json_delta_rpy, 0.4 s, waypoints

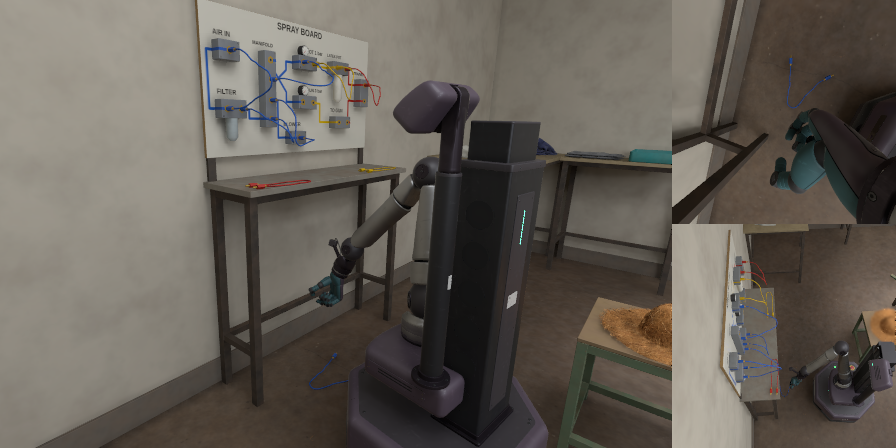R 472 71 392, 40 73 -55, 10 -63 -77, 18, tips 17 24 106, 17 70 107, 6 44 74, -9 40 66, -21 40 60. Base. Camera -502 873 996, 71 -66 -25, -68 -74 2

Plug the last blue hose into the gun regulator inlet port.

{"arm": {"position": {"x": 62.1, "y": -85.6, "z": -140.0}, "rotation": {"roll": -14.8, "pitch": -5.6, "yaw": -15.9}, "thumb": {"thumb_x": -0.7, "thumb_y": -0.1, "thumb_z": 0.0}, "index": {"index_x": -0.3, "index_y": 0.0, "index_z": -0.1}, "middle": {"middle_x": 0.0, "middle_y": 0.0, "middle_z": 0.1}, "ring": {"ring_x": 0.0, "ring_y": 0.2, "ring_z": -0.1}, "little": {"little_x": -0.3, "little_y": 0.4, "little_z": -0.3}}, "base": {"forward": 0.1, "left": -0.2, "turn_left": 0.0}}
